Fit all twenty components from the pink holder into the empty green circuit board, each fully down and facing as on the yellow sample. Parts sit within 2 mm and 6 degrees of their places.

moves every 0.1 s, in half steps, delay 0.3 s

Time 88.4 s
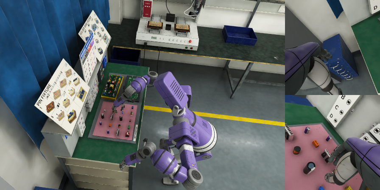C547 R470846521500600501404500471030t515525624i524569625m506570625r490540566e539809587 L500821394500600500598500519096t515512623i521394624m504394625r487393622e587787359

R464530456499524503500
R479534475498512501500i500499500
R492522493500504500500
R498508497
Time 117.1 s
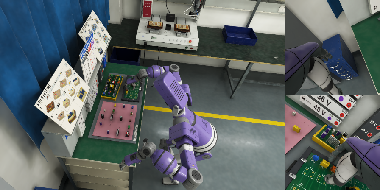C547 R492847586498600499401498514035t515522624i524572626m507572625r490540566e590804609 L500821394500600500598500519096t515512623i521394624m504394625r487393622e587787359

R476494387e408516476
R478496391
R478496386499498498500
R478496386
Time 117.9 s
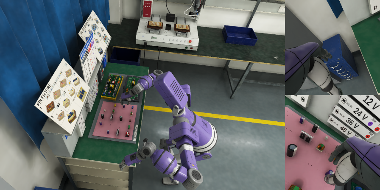C547 R483845539499600499401499513035t515522624i524572626m507572625r490540566e554812598 L500821394500600500598500519096t515512623i521394624m504394625r487393622e587787359

R479496388
R479496388e433496409
R479496388e440490405
R480496390e450492406
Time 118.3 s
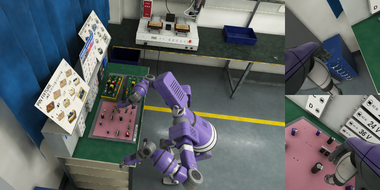C547 R479844515500600500401500512035t515522624i524572626m507572625r490540566e535813583 L500821394500600500598500519096t515512623i521394624m504394625r487393622e587787359

R482506402e462500411
R484516417500498500500e473504423
R490530449
R496536477
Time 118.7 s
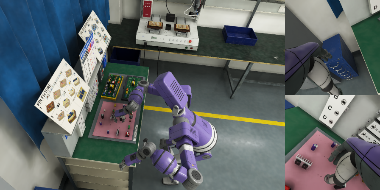C547 R474843491500600500401500512035t515522624i524572626m507572625r490540566e522812562 L500821394500600500598500519096t515512623i521394624m504394625r487393622e587787359

R499526494
hold
hold
hold
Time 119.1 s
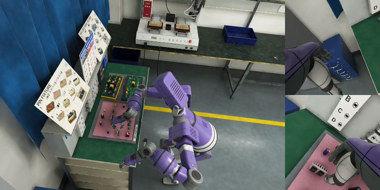C547 R472850482500600500401500511035t515522624i524572626m507572625r490540566e518814551 L500821394500600500598500519096t515512623i521394624m504394625r487393622e587787359

R499518487t500503500i500496500m500497500
R497534474t500505500i500494500m500495500
R497538474i500494500
R497530483t500504500i500494500m500495500
R501518493t500504500i500494500m500495500
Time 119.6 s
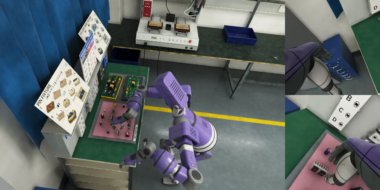C547 R472851481500600500401500511034t515523624i524571626m507571625r490540566e518816550 L500821394500600500598500519096t515512623i521394624m504394625r487393622e587787359

Rt500504500i500494500m500495500
R500500500t500504500i500494500m500495500
Rt500504500i500493500m500495500
Rt500499500i499497499m500495500
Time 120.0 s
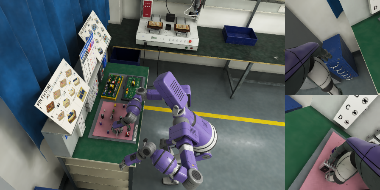C547 R472858477500600500401500511021t515528624i524563626m507565625r490540566e518819547 L500821394500600500598500519096t515512623i521394624m504394625r487393622e587787359

Ri499499499m500495500
Rt500506499i499496499m499499500
R500498500t501512497i499494499m499499499r500500498
R500486500t501516496i499492498m499497498r500500497
